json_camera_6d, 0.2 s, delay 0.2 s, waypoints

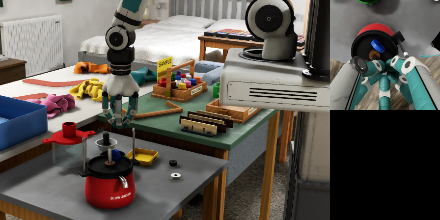R -129 36 1440, -2 95 31, 54 27 -80, 9, tips 0 -14 147, 14 -5 147, 6 9 148, -8 11 147, -13 -4 147. Base. Camera 712, 3 -95 -31
{"arm": {"position": [-0.129, 0.036, 1.440], "rotation": [0.841, -0.146, 0.521, 0.540, 0.270, -0.797], "gripper": 0.009, "thumb": [0.000, -0.014, 0.147], "index": [0.014, -0.005, 0.147], "middle": [0.006, 0.009, 0.148], "ring": [-0.008, 0.011, 0.147], "little": [-0.013, -0.004, 0.147]}, "base": [0.000, 0.000, 0.000]}

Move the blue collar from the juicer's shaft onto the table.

{"arm": {"position": [-0.145, 0.057, 1.453], "rotation": [0.730, -0.189, 0.657, 0.683, 0.244, -0.688], "gripper": 0.041, "thumb": [0.000, -0.029, 0.147], "index": [0.027, -0.009, 0.146], "middle": [0.017, 0.022, 0.146], "ring": [-0.017, 0.023, 0.146], "little": [-0.027, -0.009, 0.146]}, "base": [0.000, 0.000, 0.000]}
